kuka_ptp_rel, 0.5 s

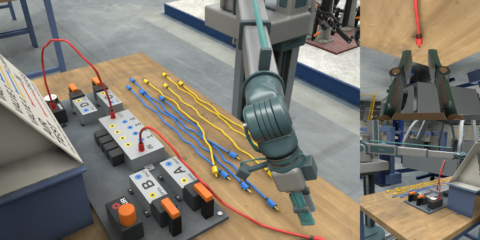R joints -52 87 269 245 25 -81 102, 588 845 78, -27 34 -90, -79 -61 0, 25. Torso joints 700. Camera 1053 1131 633, -43 -71 -55, -85 53 -3

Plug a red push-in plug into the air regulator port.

PTP_REL {A1 2.35, A2 -3.72, A3 -2.5, A4 -2.3, A5 18.01, A6 4.74, A7 -6.51}
GRIP(21.7)
